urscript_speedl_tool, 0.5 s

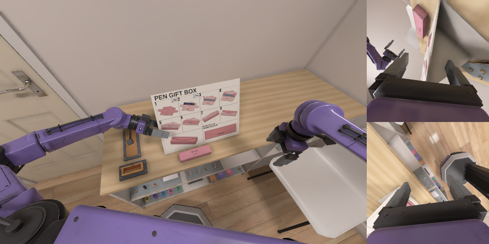R 356 480 232, 0 100 0, -13 0 -99, 94. L -88 514 354, 90 43 1, -25 50 83, 94. Base. Head 8 52. Camera 1412, 0 79 62, 100 0 0

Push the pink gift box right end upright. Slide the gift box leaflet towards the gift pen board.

speedl(in_tool([0.000, 0.000, 0.000, 0.00, 0.00, 0.00]), a=5) # right
rq_move(1) # right
speedl(in_tool([0.043, -0.005, -0.091, 0.00, 0.00, 0.00]), a=5) # left
rq_move(0) # left
set_base([0.000, 0.000, 0.000])
set_head([0.00, 0.00])
